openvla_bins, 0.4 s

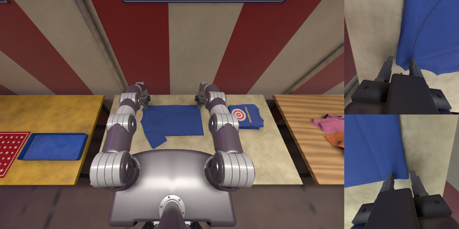R 222 -78 1057, 0 48 87, 1 -87 48, 45. L -214 -75 1058, 0 50 86, 1 86 -50, 45. Base. Head 0 60. Camera 916, 0 -50 -87

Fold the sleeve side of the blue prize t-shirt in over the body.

128 120 104 128 128 128 122 128 121 104 128 128 128 122 128 128 128 128 128
